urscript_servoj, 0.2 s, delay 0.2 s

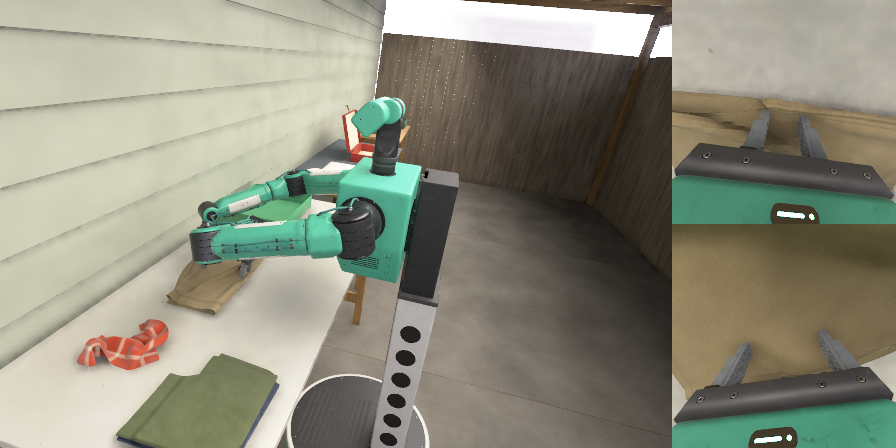R joints 75 16 -94 61 -100 77 -134, 709 -90 22, 0 -1 -100, -2 100 -1, 90. L joints 76 9 -104 93 62 -75 91, 540 -64 22, 21 -1 -98, 0 100 -1, 38. Torso joints 667. Base. Camera -94 1145 845, 21 -89 -40, -96 -27 10
servoj([1.3064, 0.2740, -1.6332, 1.0717, -1.7397, 1.3376, -2.3302]) # right
rq_move(46) # right
servoj([1.3274, 0.1562, -1.8076, 1.6150, 1.0886, -1.3046, 1.5840]) # left
rq_move(168) # left
set_torso([0.667])
set_base([0.000, 0.000, 0.0000])

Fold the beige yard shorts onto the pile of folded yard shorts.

servoj([1.3239, 0.1563, -1.8098, 1.6138, 1.0860, -1.3025, 1.5844]) # left
rq_move(161) # left
